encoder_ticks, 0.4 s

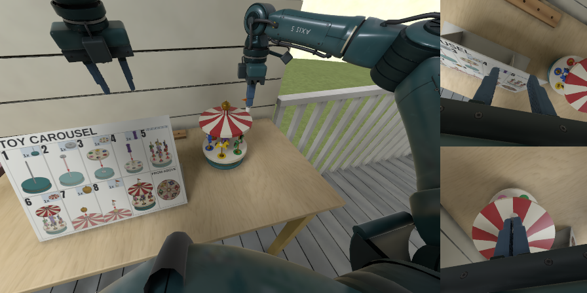R joints 113 34 -104 71 -72 97 139, 550 -230 271, -1 0 -100, -97 23 1, 2. L joints 120 26 -94 80 101 -98 -114, 529 129 361, 25 6 -97, 22 -97 0, 44. Torso joints 383. Base. Head -14 42. Camera 110 -20 498, 72 -18 -67, -24 -97 0
3339,2436,868,2854,1234,3146,3626,2,3414,2343,983,2953,3199,931,754,44,383,0,0,2048,1889,2526

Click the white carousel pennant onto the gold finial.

3352,2257,896,2642,1256,3205,3594,0,3414,2342,983,2953,3199,931,755,44,383,0,0,2048,1889,2526
